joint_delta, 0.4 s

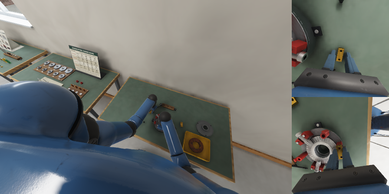R joints -38 4 96 0 -100 -53, 382 18 944, 0 0 -100, -100 -1 0, 17. L joints -7 16 68 0 -85 -10, 526 158 880, 0 0 -100, 31 95 0, 32. Torso joints 844. Base. Camera 96 29 1759, 53 23 -82, 40 -92 0

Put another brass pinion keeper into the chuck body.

R500500496500504500483 L500503487500511500468 B500500500
